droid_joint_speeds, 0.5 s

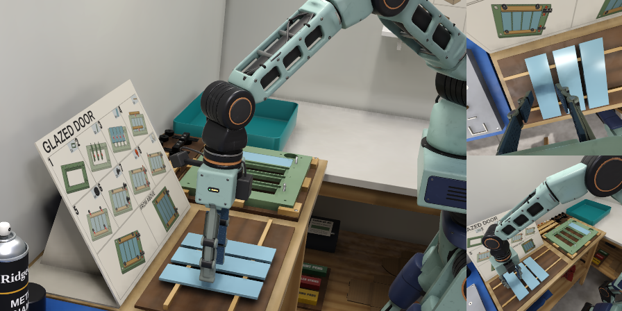R joints -47 53 2 74 -3 53 50, 436 454 899, 0 0 -100, 0 -100 0, 56. Torso joints 393. Base. Camera 198 1592 1534, 18 -92 -35, -97 -22 9

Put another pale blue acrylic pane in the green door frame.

[0.00, 0.05, 0.00, 0.01, 0.00, -0.06, 0.00, 0.59, 0.000, 0.000, 0.000, 0.000]
